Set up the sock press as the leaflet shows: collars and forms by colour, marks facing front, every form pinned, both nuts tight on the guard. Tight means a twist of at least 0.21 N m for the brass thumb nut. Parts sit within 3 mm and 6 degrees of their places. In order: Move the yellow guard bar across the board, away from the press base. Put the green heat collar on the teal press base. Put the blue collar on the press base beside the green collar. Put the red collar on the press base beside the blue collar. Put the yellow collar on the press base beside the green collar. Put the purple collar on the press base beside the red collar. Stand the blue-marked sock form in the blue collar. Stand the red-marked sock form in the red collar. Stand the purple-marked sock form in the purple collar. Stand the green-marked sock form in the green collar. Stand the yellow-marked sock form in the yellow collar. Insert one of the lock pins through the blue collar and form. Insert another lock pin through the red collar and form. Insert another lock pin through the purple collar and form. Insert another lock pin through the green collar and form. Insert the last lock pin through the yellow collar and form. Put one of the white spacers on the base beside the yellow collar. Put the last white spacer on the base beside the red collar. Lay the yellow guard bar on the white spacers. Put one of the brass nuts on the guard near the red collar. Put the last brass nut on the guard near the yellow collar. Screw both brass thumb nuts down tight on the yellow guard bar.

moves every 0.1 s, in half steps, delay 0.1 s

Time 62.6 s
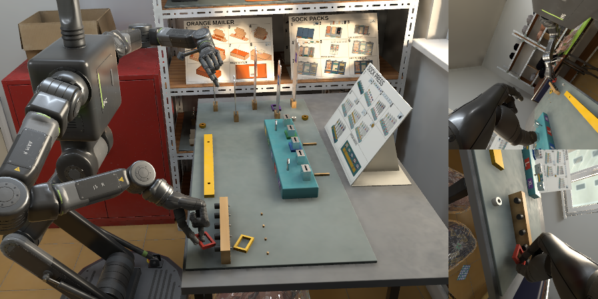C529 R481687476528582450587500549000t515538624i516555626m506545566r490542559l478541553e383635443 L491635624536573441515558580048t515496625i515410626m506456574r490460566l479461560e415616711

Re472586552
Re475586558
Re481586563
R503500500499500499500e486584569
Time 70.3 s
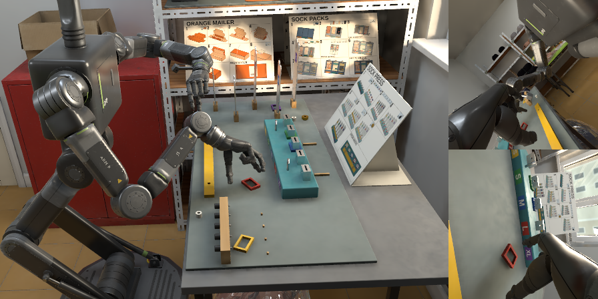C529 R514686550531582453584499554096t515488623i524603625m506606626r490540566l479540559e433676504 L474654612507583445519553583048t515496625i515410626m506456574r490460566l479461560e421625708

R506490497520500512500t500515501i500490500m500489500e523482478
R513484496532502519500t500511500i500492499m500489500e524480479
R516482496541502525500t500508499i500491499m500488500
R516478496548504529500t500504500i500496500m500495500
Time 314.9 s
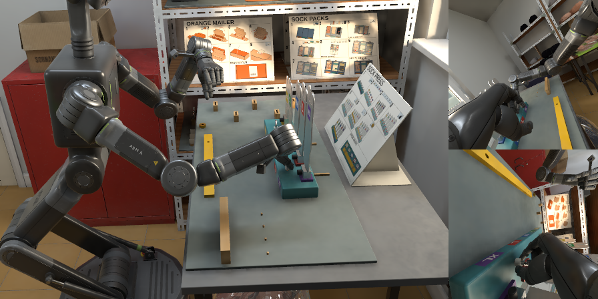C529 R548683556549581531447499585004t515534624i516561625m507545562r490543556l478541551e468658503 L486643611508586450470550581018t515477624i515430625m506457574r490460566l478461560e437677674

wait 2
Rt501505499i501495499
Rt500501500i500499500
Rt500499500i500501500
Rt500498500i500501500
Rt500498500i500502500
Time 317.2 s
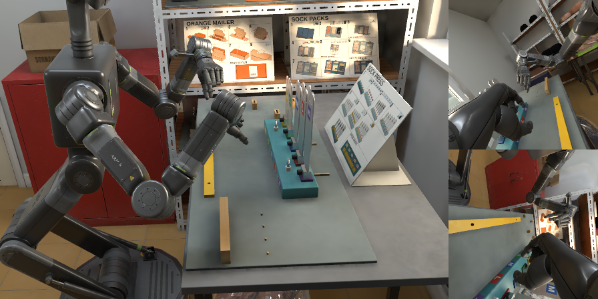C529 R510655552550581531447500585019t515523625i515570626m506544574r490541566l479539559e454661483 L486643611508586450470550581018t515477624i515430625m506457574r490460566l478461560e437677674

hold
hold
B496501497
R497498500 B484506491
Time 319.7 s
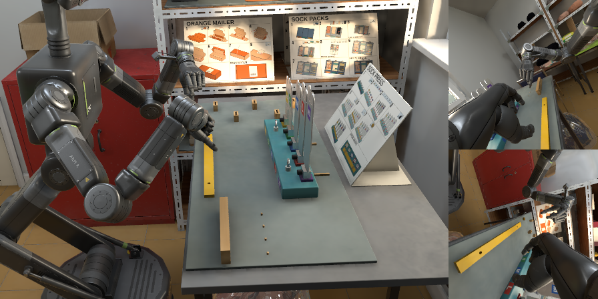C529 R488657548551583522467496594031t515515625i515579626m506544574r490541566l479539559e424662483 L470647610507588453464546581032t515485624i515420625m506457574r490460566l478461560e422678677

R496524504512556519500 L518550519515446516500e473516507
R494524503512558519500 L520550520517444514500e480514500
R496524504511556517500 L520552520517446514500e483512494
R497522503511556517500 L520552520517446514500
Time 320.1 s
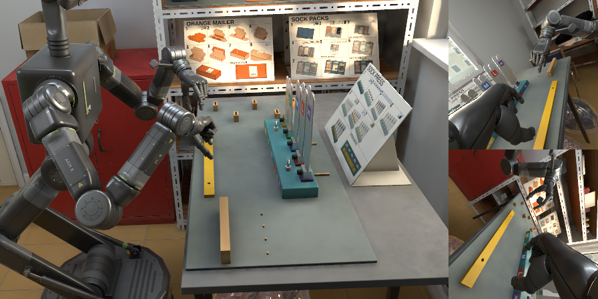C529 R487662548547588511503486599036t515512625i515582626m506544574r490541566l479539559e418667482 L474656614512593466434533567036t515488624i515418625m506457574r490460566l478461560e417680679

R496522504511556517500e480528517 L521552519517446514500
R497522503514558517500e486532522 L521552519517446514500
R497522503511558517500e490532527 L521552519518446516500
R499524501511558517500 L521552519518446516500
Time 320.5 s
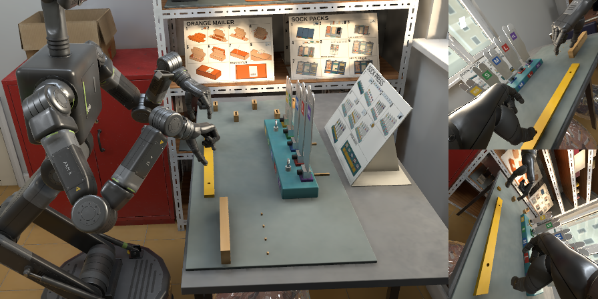C529 R486666548540592502536482592036t515512625i515582626m506544574r490541566l479539559e414672484 L477666618513597479414521546036t515488624i515418625m506457574r490460566l478461560e415682677

R499522504511556517500 L521550519517446514500
R497524503512556519500 L521554519515450513500
R497524503512556519500 L518556516514456512500
R499524501511556517500 L511558511510472507500
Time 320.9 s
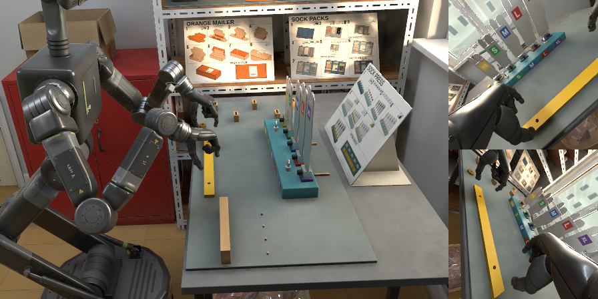C529 R486671548527596497572482567036t515512625i515582626m506544574r490541566l479539559e413677490 L482677622507600495401507511036t515488624i515418625m506457574r490460566l478461560e416684672

R499524501510556519500 L504554504506486503500
R499524501510556519500 L500536503
R499524501511558517500
R497526500510554516500
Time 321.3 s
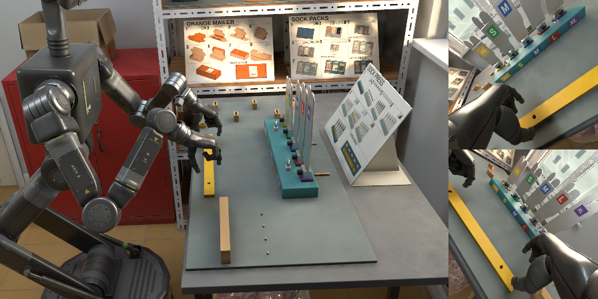C529 R485676548514599497593488534036t515512625i515582626m506544574r490541566l479539559e415681498 L483687624504600500400504498036t515488624i515418625m506457574r490460566l478461560e414686670

R497532500510548516500
R499542499505532511500
R500550500
R499536499
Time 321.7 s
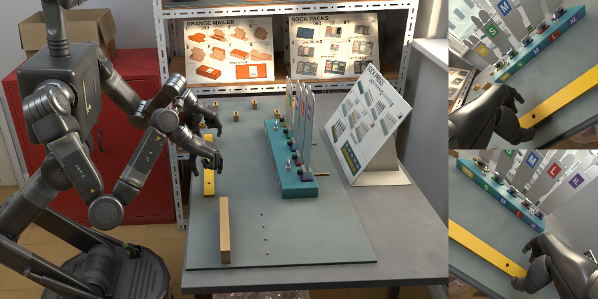C529 R485683548504600500600496503036t515512625i515582626m506544574r490541566l479539559e414685505 L483688624504600500400504498036t515488624i515418625m506457574r490460566l478461560e413686670

hold
hold
R499498501
hold
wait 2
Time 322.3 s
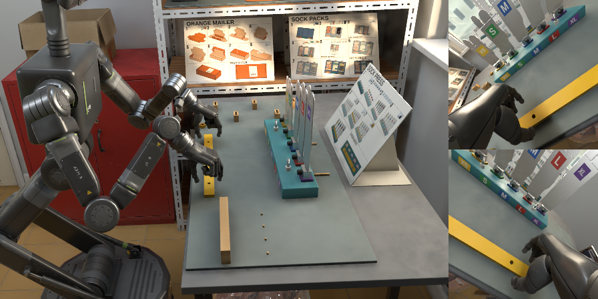C529 R484688548504600500600496502036t515512625i515582626m506544574r490541566l479539559e411686505 L483688624504600500400504498036t515488624i515418625m506457574r490460566l478461560e413686670

L499498499
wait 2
R501508501t500506500i500495500 L496510501t500493500i500506500
R500520503500498500500t500512500i500489500 L493520504500498500500t500488500i500511500
R500528503500496500500t500512500i500488500 L491528506t500488500i500512500
R500528503t500511500i500487500 L494528506500498500500t500489500i500512500
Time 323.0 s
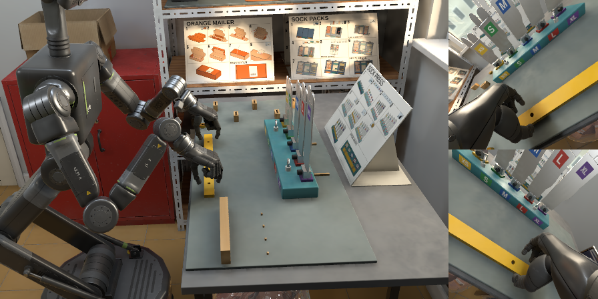C529 R485689548503600500600497502029t515517625i515577626m506544574r490541566l479539559e411687505 L483689624504600500400504498027t515483624i515423625m506457574r490460566l478461560e412687671

R501524501t500501499i500497499 L496524504t500500499i500502500
R500518500t501508498i501490498m500500498r500500498l500500499 L499518501t501495499i501507499m500500498r500500499l501499498
R500510500t501517495i502484495m500500497r500500497l500500497 Lt501494498i501507498m500500497r500500497
Rt502522494i503479494m500500497 Lt501491499i501509498m500500497l501500497
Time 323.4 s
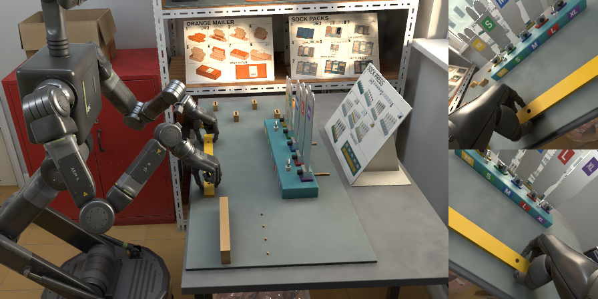C529 R485694549504600500600496504016t515524624i516567625m506544573r490541565l479539559e408688505 L482694625504600500400504497017t515476624i516432625m506457573r490460565l479461559e408688672

Rm500500497r500500497l501500497 Lt501490498i501509497m500500497r500500497l500500497
Rm500500497r500500497 Lt501489498i501510497m500500497r500500497
Rm500500497l500501498 Lt501487497i501512497m500500497l500499498
Rm500500497r499500497l500500498 Lt501486497m500500497r500499498l500499498
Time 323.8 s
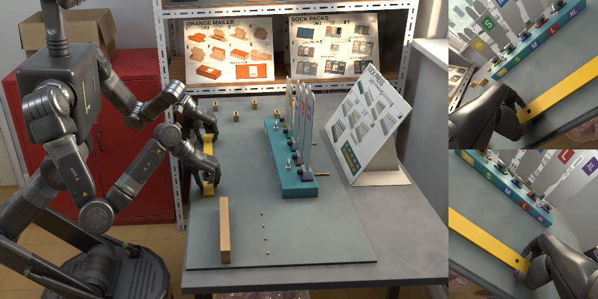C529 R485694548503600500600497504015t515525624i516566625m506544569r491540561l479540555e408688505 L482694625503600500400503497015t515475624i516433625m506457569r490460561l479460555e408688672

Lt501485497i501513497
Rm500500497r500500497l500501498 Lt502484496i502515496m500499498r500499498l500499498
Lt502483496i503516495m500499498
R504492501m500500497r500501498l500501498 L504492501t502481496i503517495m500499498r499499498
R507468502 L508470500t502480495i503518494m500500498l500500499
R524448502 L524448502t501479494i502519494m500500498r500499498
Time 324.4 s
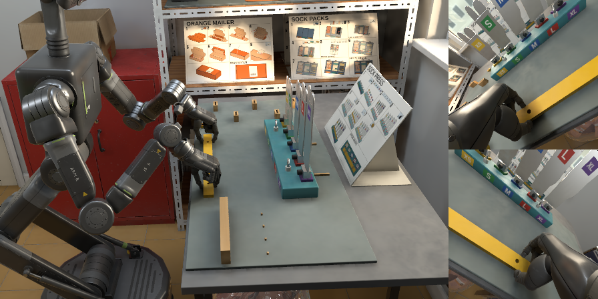C529 R485694548503600500600497504015t515525624i516566625m506544565r490541558l479541552e408688505 L482694625503600500400503497015t515475624i516433625m507456565r490458558l478459553e409688672

R542438503t502521494m500501498r500501499l500501499 L544438502500500500500
R564446505 L564446505t502479494i503520494l500499499
R581456505 L581458505
R590466507r499501499 L590466507
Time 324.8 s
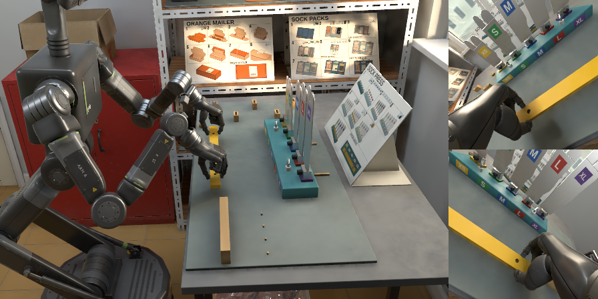C529 R492685549504600500600496504015t515525624i516566625m506545563r490542557l478542551e418684508 L489684625503600500400503497015t514474624i515433625m507456564r490458557l478459552e418684669

R592468508 L593470507
R592468508 L593468507
R589468508 L589468506
R589468508 L589468506
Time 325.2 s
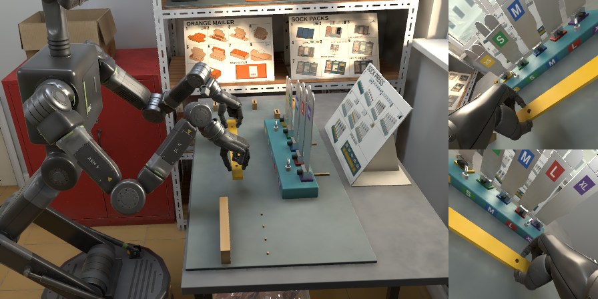C529 R510679550503600500600497504015t515525624i516566625m506545562r490543556l478542551e431676513 L507679627502600500400502497015t515474624i516433625m507456564r490457556l478458551e430676665

R592468508 L592468506
R592468508 L592470506e555438488
R592468508e558430519 L593468504e557426498
R589470508e554426515 L590472507e551426492
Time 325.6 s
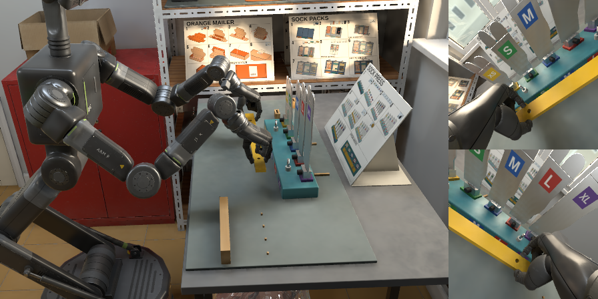C529 R527674551503600500600497503015t515525624i516566625m506545562r489543556l478542551e442666519 L524674628502600500400502497015t515474624i516433625m507456564r490457556l478458551e441666661

R586476508e548426520 L588476507e546432478
R573490507 L573492504
R558506505 L557506501
R537512503 L535512499
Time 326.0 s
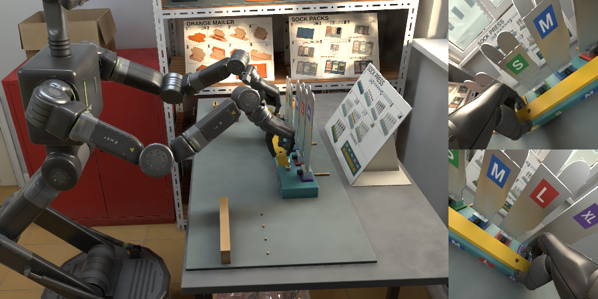C529 R544670552503600500600497504015t515525624i516567625m506545562r489543556l478542551e452653522 L541670629502600500400502497015t515474624i516433625m507456564r490457556l478458551e450653658

R517508503500502497500
L503500497
hold
hold
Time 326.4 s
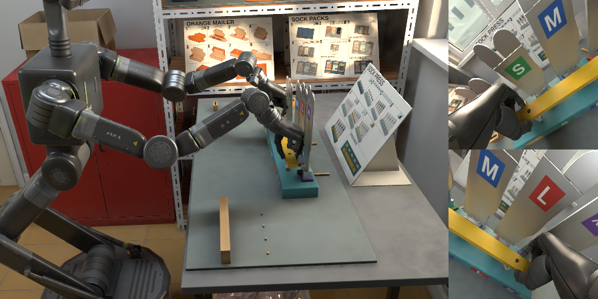C529 R549672553503600500600497503015t515525624i516567625m506545562r489543556l478542551e453650525 L546672629503600500400503497015t515474624i516433625m507456564r490457556l478458551e451650656

R496498501 L496498499
R494500503 L494500500
R493502504 L493500501
R493502504
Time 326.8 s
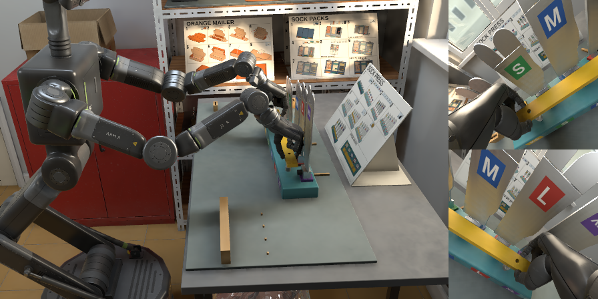C529 R549672553504600500600496503015t515525624i516567625m506545562r489543556l478542551e453650525 L546672629503600500400503497015t515474624i516433625m507456564r490457556l478458551e451651656

hold
Rt504521494r500501500
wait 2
R494500500 L496500499
L494502497t504479494m500499499r499499499
R494502500
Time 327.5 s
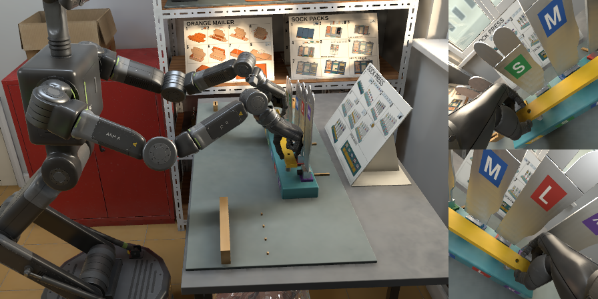C529 R548672553504600500600496503015t515525624i516567625m506545562r490543556l478542551e453651525 L546672630503600500400503497015t515474624i516433625m507456564r490457556l478458551e451651657

R496502501 L497502497
R497506503 L499504499
R497508503 L497510497
R499516501 L496516499
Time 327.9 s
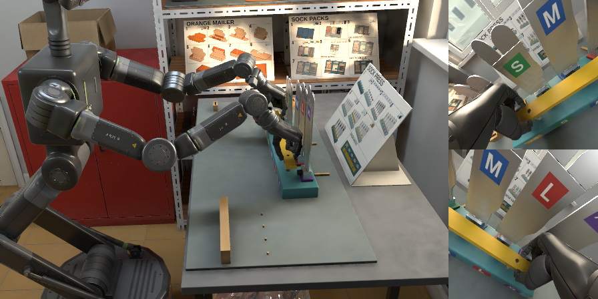C529 R548673553504600500600496503015t515525624i516567625m506545562r490543556l478542551e452652525 L546673629503600500400503497015t515474624i516433625m507455563r489457556l478458551e451652657

R497522503 L496522499
R497528503 L497526497
R497526503 L497526497
R496520501 L497518497
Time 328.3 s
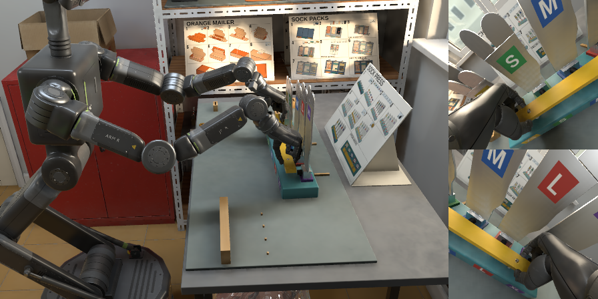C529 R548678553504600500600496503015t515525624i516567625m506545562r490543556l478542551e452653525 L546678630503600500400503497015t516474624i516433625m507455563r489457556l478458551e450654657

R497510503 L497510497
hold
hold
hold
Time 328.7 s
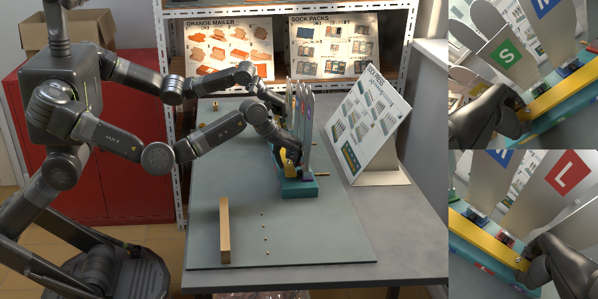C529 R548681553504600500600496503015t515526624i516567625m506545562r490543556l478542551e451655525 L546680629503600500400503497015t516474624i516433625m507455563r489457556l478458551e449655656

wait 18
Rt504519495i502481494 Lt503480494i501519494
R496500501t502509498i501491498 Lt501490498i500509498
Rt500499500i501500500 Lt501500500i501500500
Ri500501500 Lt501501500i502499500
Rt500498500i500501500 L497500500t501502500i501499500
Rt500498500i500501500 Lt501502500i501499500
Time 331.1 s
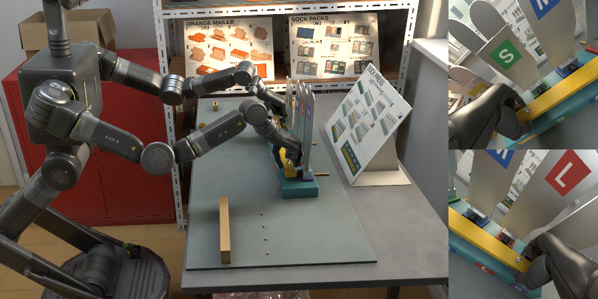C529 R548681553504600500600496503018t515524624i516569626m506545562r490543556l478542551e451655525 L546680629503600500400503497018t515476624i516431626m507455563r489457556l478458551e449655656

Rt500497500i500502500 Lt500503500i500497500
Ri500502500
Lt500502500m500501502r500501502l500501501
Ri500501500m500499505r500500503l500499501 Li499499500m500502506r500502503l501502503
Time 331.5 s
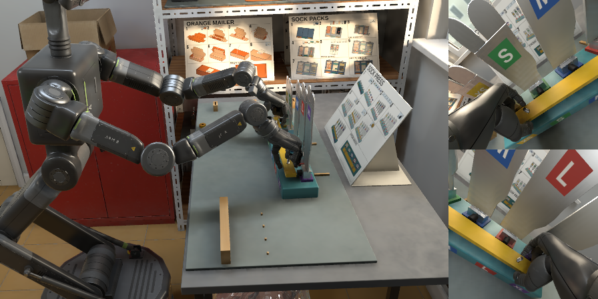C529 R548681553504600500600496503022t515521624i516571626m506545562r490543556l478542551e451655525 L546681629503600500400503497022t515478624i516428626m507455563r489457556l478458551e449655656

Rm500499506r500498506l501498505 Lm500502507r500502506l501502506
Ri499501500m500500506r500499504l500498504 Lm500501507r500501504l501501504
Rm500500506r500498505l501499506 L497498500m500500506
Rm500500505 Lr500500502l500500502
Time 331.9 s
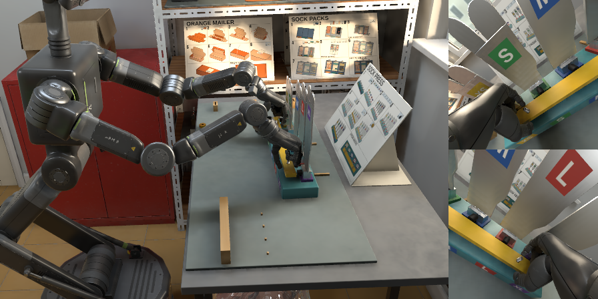C529 R548681553504600500600496503022t515521624i515572626m506544569r490542561l478540555e451655525 L546681629503600500400503497022t515479624i516427626m507457571r490459561l478460556e449655656

R497496500m500499504r500498503l501499504 L494498500
R494492500m500500502r500500502l500500502 L494492500r500500502
R494484500m500500502r500500502 L494484500r500500502l501500501
R487474498 L489472500l501500501
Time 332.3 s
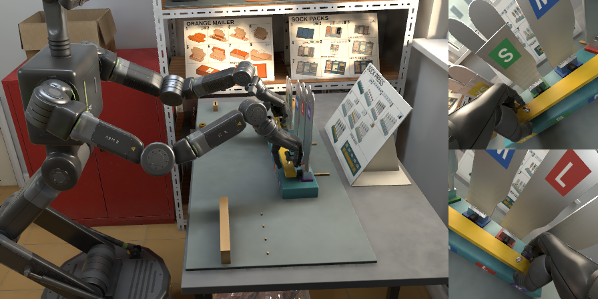C529 R547680553504600500600496503022t515521624i515573626m506543573r490540565l479539559e451655525 L545680629503600500400503497022t515479624i516427626m507457574r490459564l478460558e449655657

R477460500 L477460500r500500502
R463456499 L465456498
R458456499 L458456499r500501501l500501501
R465468498 L466468500
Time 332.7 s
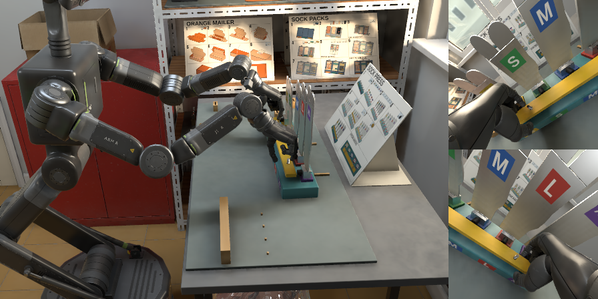C529 R544675553504600500600496503022t515521624i515573626m506543574r490540566l478539559e450656523 L542674629503600500400503497022t515479624i516427626m507457574r490459565l479460559e448656658

L480482500
R494494500
hold
hold
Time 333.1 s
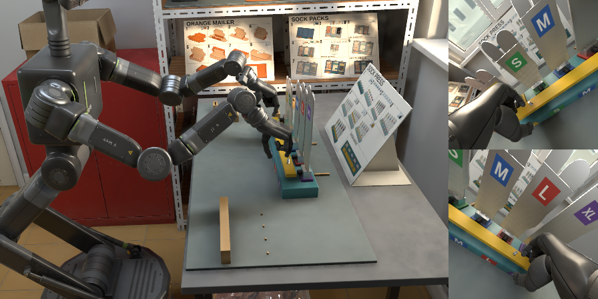C529 R540671553504600500600496503022t515521624i515573626m506543574r490540566l478539559e449657521 L537671629503600500400503497022t515479624i516427626m507457574r490460566l478461560e447657660

R472494485501490496500 L473482507494506500500
R445490470502480490500 L443466516486512500500
R414488446502468484500 L410450528479518498500
R396484436503460480500 L389440532473524498500e454534570
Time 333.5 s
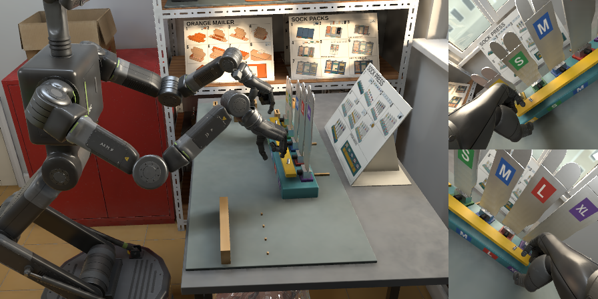C529 R534670549508600501599492510022t515521624i515573626m506543574r490540566l478539559e446660517 L532667631503600495400503501022t515479624i516427626m507457574r490460566l478461560e446659663

R382484425502454479500 L378434538469526500500
R378484423500452477500 L374434539467528501500
R377484422500452477500 L372434538467528501500
R378484423503452477500 L374434539469528500500e447514563
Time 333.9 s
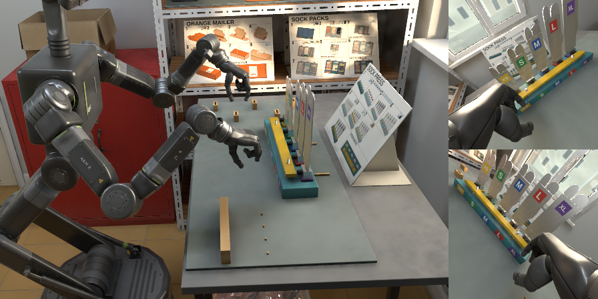C529 R513667536521598505590478538022t515521624i515573626m506543574r490540566l478539559e429670497 L509655636502597475402507517022t515479624i516427626m507457574r490460566l478461560e436665676

R377484422503450477500 L374434539469528500500e438494588
R378482423502450479500 L374434539469528502500e434486595
R382484428502454479500 L376436539469528502500e431484590
R392484432503458480500 L384440535470526501500e438492563
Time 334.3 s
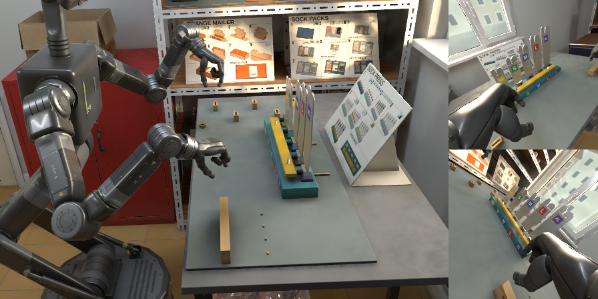C529 R491664522532594515570466563022t515521624i515573626m506543574r490540566l478539559e404672478 L486643643497590457406512532022t515479624i516427626m507457574r490460566l478461560e425666690

R412488444502464484500 L405450528476522501500e447494546
R436488457500472489500 L430462520482518501500e453490540
R465494475500484494500 L462478512e468488531
R486498488 Le484492518
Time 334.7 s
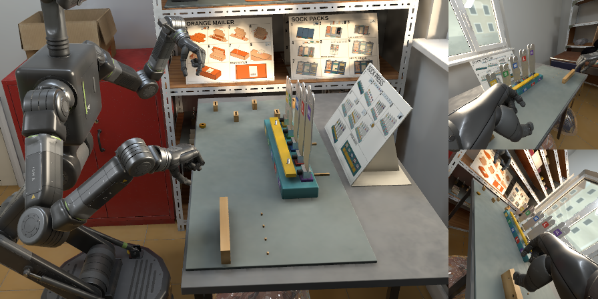C529 R475662513538590523551459576022t515521624i515573626m506543574r490540566l478539559e386671473 L469634647491583445411518542022t515479624i516427626m507457574r490460566l478461560e414665701

R499500499500498500500
L503498500499500501500
L500498500
B504498497
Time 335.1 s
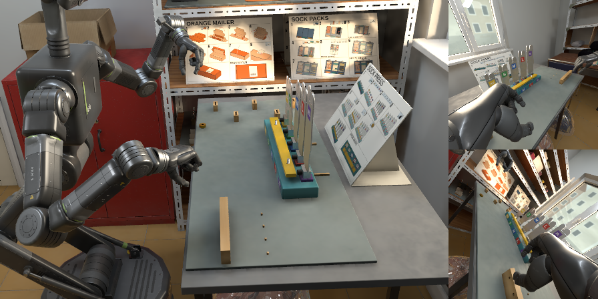C529 R475662512538589524549459577022t515521624i515573626m506543574r490540566l478539559e384672473 L468634648490582444411517542022t515479624i516427626m507457574r490460566l478461560e412664703

B514491490
B526481481
B536474474
B538472472
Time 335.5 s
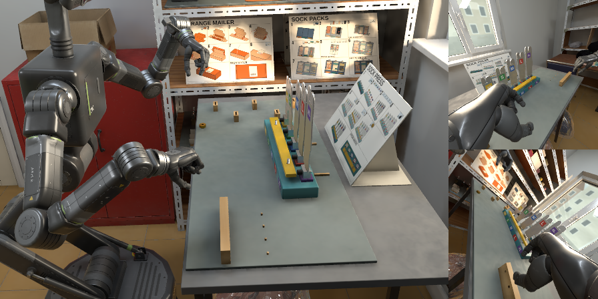C529 R476661507539589522551459576022t515521624i515573626m506543574r490540566l478539559e387671469 L473634643489582444412518544022t515479624i516427626m507457574r490460566l478461560e420664698

B534476475
B521485484
hold
hold
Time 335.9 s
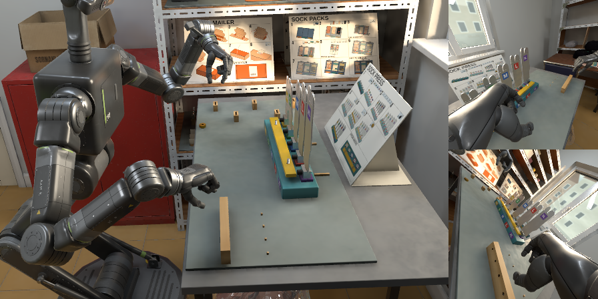C529 R487663488539590521557459571022t515521624i515573626m506543574r490540566l478539559e392671458 L493634623484582446416517551022t515479624i516427626m507457574r490460566l478461560e441664685

L490498510499500499500
hold
L510502493
hold
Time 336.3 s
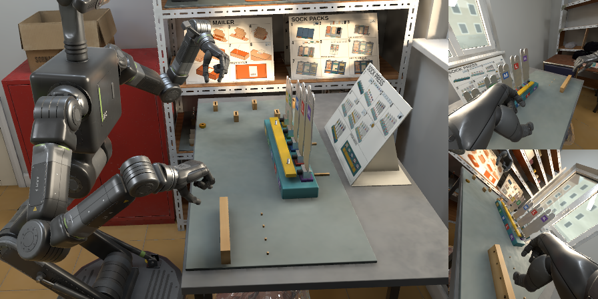C529 R485662490540589520556459572022t515521624i515573626m506543574r490540566l478539559e391671459 L490634625484582445416518551022t515479624i516427626m507457574r490460566l478461560e441664685

hold
hold
hold
hold
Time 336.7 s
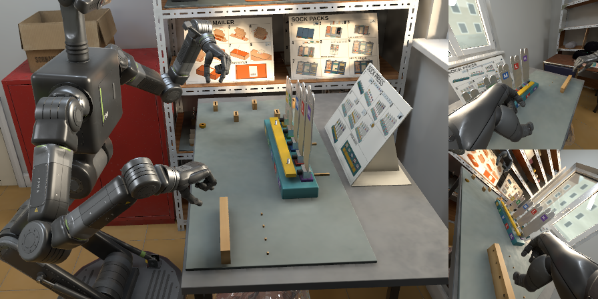C529 R485662489540589520556459572022t515521624i515573626m506543574r490540566l478539559e391671458 L491634625484582445416518551022t515479624i516427626m507457574r490460566l478461560e441664685

hold
L496510507504508493500t500502500i500498500
L491522517509516483500t500508500i500492500
L484538527516524473500
L480546534520530466500
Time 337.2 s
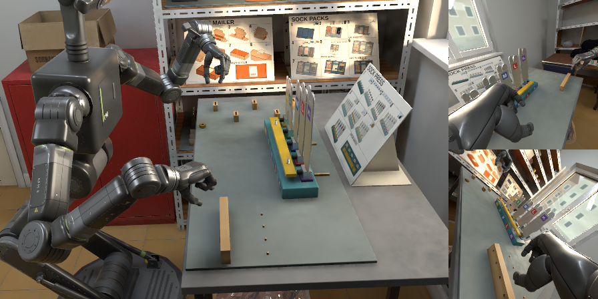C529 R485662489540589520556459572022t515521624i515573626m506543574r490540566l478539559e391671458 L491635625485583447417519553023t515480624i516426626m507457574r490460566l478461560e439665685

L475552538525534462500
L475554541523536461500
L475556541523538461500
L477556539523538461500e438514516
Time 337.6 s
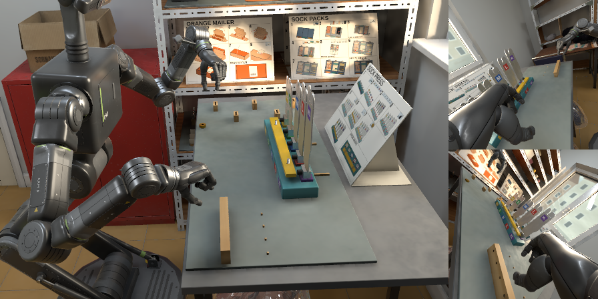C529 R485662489540589520556459572022t515521624i515573626m506543574r490540566l478539559e391671458 L487646633497593462438528573034t515487624i516419626m507457574r490460566l478461560e431669686

L477558539525538459500e435512516
L475558541525536459500
L475558541525536459500e439520501
L475558541525536462500e431510509
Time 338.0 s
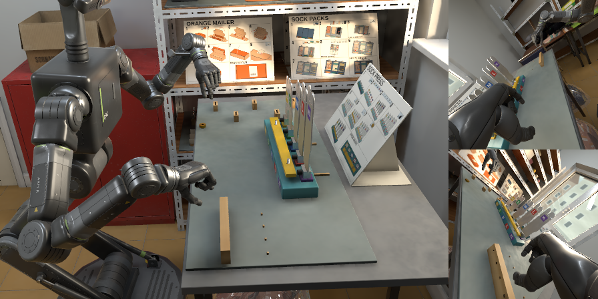C529 R485662489540589520556459572022t515521624i515573626m506543574r490540566l478539559e391671458 L483657641515596475465529589034t515487624i516419626m507457574r490460566l478461560e420673688

L475558541525538462500e431508506
L475558541525538462500
L475560541525538459500
L475560541525536459500e429514488
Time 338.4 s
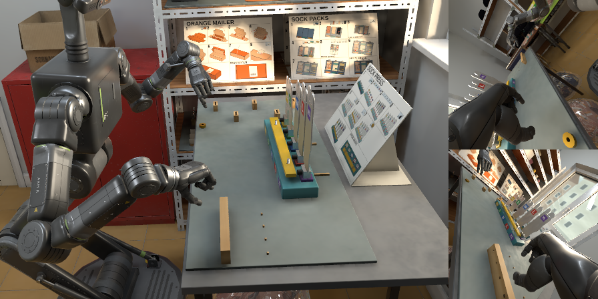C529 R485662489540589520556459572022t515521624i515573626m506543574r490540566l478539559e391671458 L479668649534593484494519598034t515487624i516419626m507457574r490460566l478461560e407676688

L478562538523534464500e424502496
L481562535520530469500e432500493
L488562522513520479500
L496558510
